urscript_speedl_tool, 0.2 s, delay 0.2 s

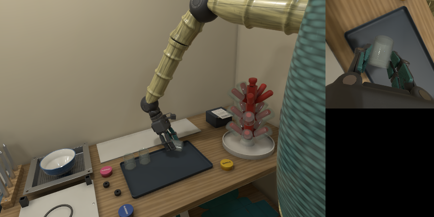R -9 605 883, 40 90 -17, -36 -2 -93, 51. Camera 673, -4 42 91, 100 9 0

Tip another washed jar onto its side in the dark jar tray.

speedl(in_tool([-0.036, -0.004, 0.065, 0.00, 0.03, 0.02]), a=5)
rq_move(161)
